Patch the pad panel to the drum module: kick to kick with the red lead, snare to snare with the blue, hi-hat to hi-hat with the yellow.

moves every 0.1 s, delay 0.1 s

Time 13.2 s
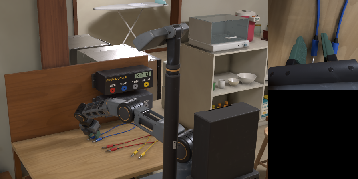C519 R447742772525585546588500452034e495676695

hold
hold
hold
hold
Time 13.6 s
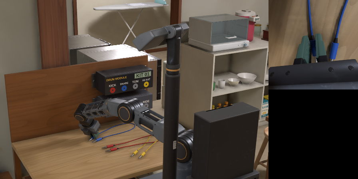C519 R447741772525585546588500452013e495676695

hold
hold
R501491491500503500500
R501483479501508500500
R498479463501517500500
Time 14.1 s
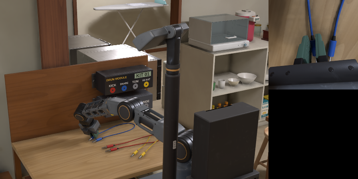C519 R447739770527585546586500450013e495674694

R496483451500525500500
R494493443499531499500
R494504442499532499500
R494513448499529499500
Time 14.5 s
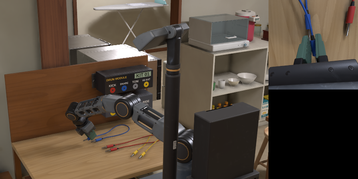C519 R445734749541585533562500422013e492667687

R496517457500525499500
R497516470500518500500
R498512482500511500500
R499505491499505500500
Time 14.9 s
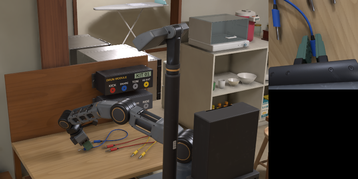C519 R443740733550585519535500406013e488671682

hold
hold
hold
R500501500500500500521
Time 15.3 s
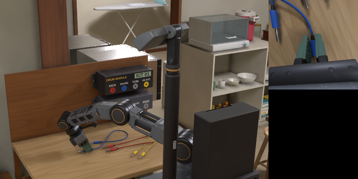C519 R443741732550585517532500405013e487672682

hold
R500500500
hold
hold
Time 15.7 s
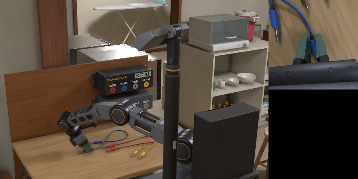C519 R443741732550585517532500405020e487673682

hold
hold
hold
R502497501500496501500
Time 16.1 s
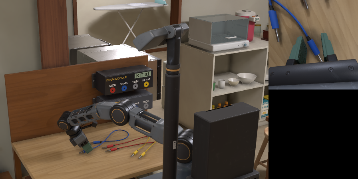C519 R443741732550585517532500405034e487673682

R505491503500489501500
R508485505500480502500
R510485506499472503500
R513487507498466503500
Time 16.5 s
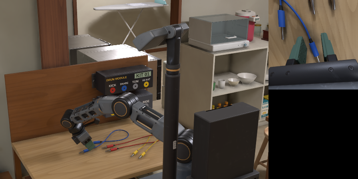C519 R445737733544586527551500414034e490664681

R514489508497462502500
R514491507497460502500
R514492507497460502500
R515492506497461502500
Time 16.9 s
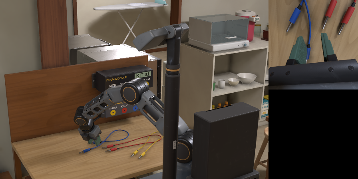C519 R451733736521588542589500454034e499646677

R514493506496461501500
R514494504496463500500
R512495504497466500500
R511495503498468500500
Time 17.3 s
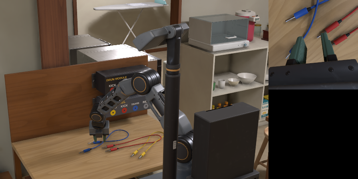C519 R457730738497591542600500508034e511635675

R510496503498472500500
R510498502498475499500
R509498502499477499500
R509499502499478499500
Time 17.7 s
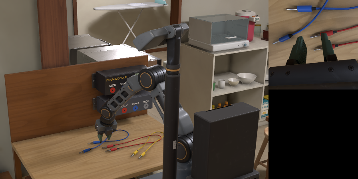C519 R461729739482592535589500546034e518631676

R508499502499479500500
R508499501499480500500
R508499501500480499500
R509499500500479499500
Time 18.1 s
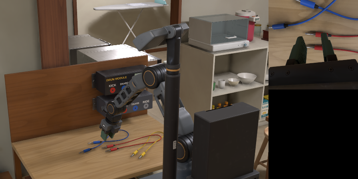C519 R465728739472592527571500570034e522629677

R510500500500478500500
R511500500500477500500
R511501500500476500500
R512501501500473500500
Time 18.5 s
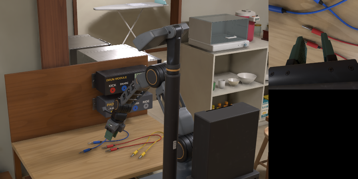C519 R469729739466592517545500589034e525629678

R514502501500471500500
R516503500500467500500
R518505499500464501500
R518505500500464501500
